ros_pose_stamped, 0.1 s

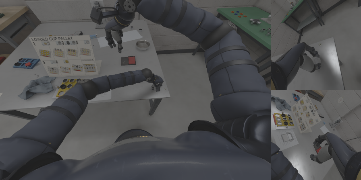R 525 1 1091, 1 0 -100, 85 52 1, 39, tips 15 19 124, 24 74 125, 6 73 125, -10 40 66, -21 40 59. L 454 -242 766, 0 0 -100, -29 96 0, 26, tips 15 -24 124, 23 -59 125, 6 -71 125, -10 -41 66, -21 -39 60. Base. Camera 117 -13 1357, 51 -10 -86, -19 -98 0
right_pose: {position: {x: 0.5249, y: 0.0010, z: 1.0911}, orientation: {x: 0.489, y: 0.873, z: 0.002, w: 0.004}}
right_gripper: {position: 0.0392}
right_thumb: {thumb_x: 0.0149, thumb_y: 0.0195, thumb_z: 0.1240}
right_index: {index_x: 0.0236, index_y: 0.0739, index_z: 0.1252}
right_middle: {middle_x: 0.0059, middle_y: 0.0734, middle_z: 0.1250}
right_ring: {ring_x: -0.0095, ring_y: 0.0404, ring_z: 0.0659}
right_little: {little_x: -0.0210, little_y: 0.0396, little_z: 0.0591}
left_pose: {position: {x: 0.4543, y: -0.2425, z: 0.7664}, orientation: {x: -0.146, y: 0.989, z: -0.001, w: 0.001}}
left_gripper: {position: 0.0260}
left_thumb: {thumb_x: 0.0154, thumb_y: -0.0239, thumb_z: 0.1244}
left_index: {index_x: 0.0234, index_y: -0.0592, index_z: 0.1251}
left_middle: {middle_x: 0.0062, middle_y: -0.0707, middle_z: 0.1251}
left_ring: {ring_x: -0.0100, ring_y: -0.0405, ring_z: 0.0657}
left_little: {little_x: -0.0210, little_y: -0.0387, little_z: 0.0597}
base: {forward: 0.0000, left: 0.0000, turn_left: 0.000}

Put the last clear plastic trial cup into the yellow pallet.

right_pose: {position: {x: 0.5249, y: 0.0012, z: 1.0911}, orientation: {x: 0.488, y: 0.873, z: 0.002, w: 0.004}}
right_gripper: {position: 0.0394}
right_thumb: {thumb_x: 0.0150, thumb_y: 0.0193, thumb_z: 0.1240}
right_index: {index_x: 0.0236, index_y: 0.0742, index_z: 0.1251}
right_middle: {middle_x: 0.0060, middle_y: 0.0734, middle_z: 0.1250}
right_ring: {ring_x: -0.0095, ring_y: 0.0403, ring_z: 0.0659}
right_little: {little_x: -0.0215, little_y: 0.0395, little_z: 0.0583}
left_pose: {position: {x: 0.4542, y: -0.2425, z: 0.7664}, orientation: {x: -0.146, y: 0.989, z: -0.001, w: 0.001}}
left_gripper: {position: 0.0089}
left_thumb: {thumb_x: 0.0153, thumb_y: -0.0295, thumb_z: 0.1237}
left_index: {index_x: 0.0230, index_y: -0.0583, index_z: 0.1248}
left_middle: {middle_x: 0.0063, middle_y: -0.0673, middle_z: 0.1245}
left_ring: {ring_x: -0.0100, ring_y: -0.0405, ring_z: 0.0628}
left_little: {little_x: -0.0210, little_y: -0.0387, little_z: 0.0573}
base: {forward: -0.0001, left: 0.0000, turn_left: 0.001}
